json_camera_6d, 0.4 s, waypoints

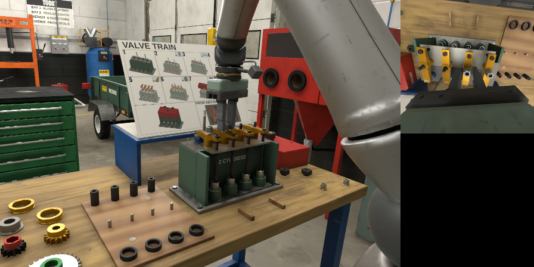R 68 -22 785, -3 96 27, -71 16 -68, 26. Base. Camera 366, 4 -97 -26
{"arm": {"position": [0.068, -0.022, 0.785], "rotation": [0.699, 0.213, -0.683, -0.714, 0.163, -0.680], "gripper": 0.026}, "base": [0.000, 0.000, 0.000]}

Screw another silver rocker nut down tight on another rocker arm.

{"arm": {"position": [0.067, -0.023, 0.785], "rotation": [0.995, 0.061, -0.078, -0.091, 0.262, -0.961], "gripper": 0.026}, "base": [0.000, 0.000, 0.000]}
